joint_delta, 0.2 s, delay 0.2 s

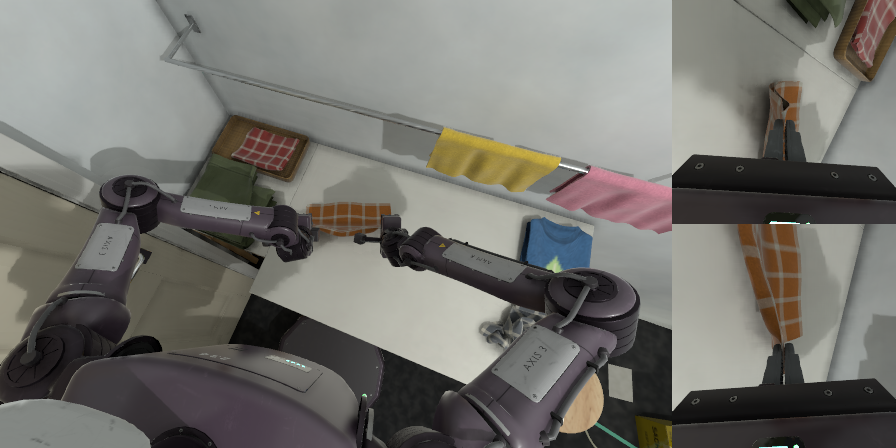R joints 78 42 -125 102 -18 -33 30, 503 -131 121, 50 20 -84, 83 16 53, 3. L joints 68 27 -110 100 -56 -56 77, 461 93 122, 52 10 -85, 83 16 53, 3. Torso joints 900. Base. Camera 215 -129 988, 29 16 -94, 23 -97 -9

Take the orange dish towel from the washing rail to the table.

R419515500495558478445497 L450478458485560474493501 B500500500
